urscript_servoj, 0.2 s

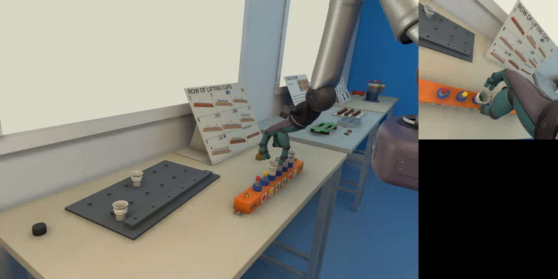R joints 24 42 3 133 1 -32 -4, 423 -117 104, 0 0 -100, 94 -33 0, 43, tips 15 18 124, 24 76 126, 6 76 125, -10 40 63, -22 39 56. Torso joints 844. Base. Camera 129 728 418, 51 -81 -29, -84 -55 6
servoj([0.4135, 0.7333, 0.0590, 2.3196, 0.0245, -0.5602, -0.0663])
rq_move(141)
set_thumb([0.015, 0.018, 0.124])
set_index([0.024, 0.076, 0.126])
set_middle([0.006, 0.076, 0.125])
set_ring([-0.010, 0.040, 0.063])
set_little([-0.022, 0.039, 0.056])
set_torso([0.844])
set_base([0.000, 0.000, 0.0000])

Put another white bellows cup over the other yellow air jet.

servoj([0.3119, 0.5960, 0.0376, 2.3020, 0.1308, -0.4082, -0.0840])
rq_move(143)
set_ring([-0.010, 0.040, 0.065])
set_little([-0.022, 0.039, 0.059])
